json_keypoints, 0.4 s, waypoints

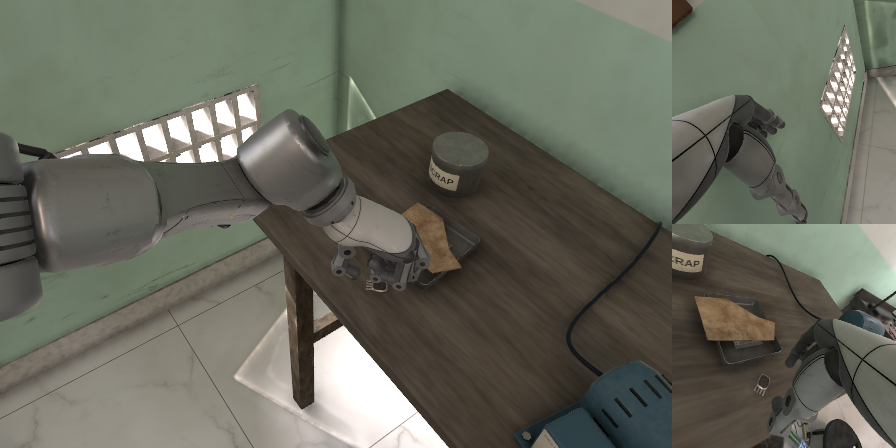R 453 -843 39, 0 -1 -100, 4 -100 1, 28, tips 15 19 122, 17 80 123, 7 47 80, -11 44 71. L 570 -54 79, 0 0 -100, -100 0 0, 104, tips 9 10 133, 25 -112 135, 6 -113 135, -11 -113 131. Camera -2 -846 600, 69 9 -72, 16 -99 2
{"right": {"points": [452.6, -842.6, 159.1, 452.0, -819.5, 38.9, 453.6, -867.4, 39.3], "thumb": [14.5, 19.4, 122.4], "index": [16.6, 80.3, 123.4], "middle": [6.5, 46.7, 79.8], "ring": [-11.3, 43.7, 70.8]}, "left": {"points": [570.1, -54.3, 199.3, 507.9, -54.0, 79.5, 631.6, -53.9, 79.2], "thumb": [8.8, 9.9, 133.1], "index": [24.9, -112.5, 134.8], "middle": [6.5, -112.6, 135.3], "ring": [-11.4, -113.3, 131.3]}}

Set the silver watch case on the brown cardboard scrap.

{"right": {"points": [452.4, -841.8, 156.5, 451.5, -819.2, 36.5, 452.5, -864.5, 36.5], "thumb": [14.5, 21.7, 122.6], "index": [16.9, 79.9, 123.2], "middle": [6.6, 47.3, 79.2], "ring": [-11.3, 43.7, 70.9]}, "left": {"points": [570.3, -54.2, 199.2, 508.2, -54.1, 79.3, 631.9, -54.0, 79.1]}}
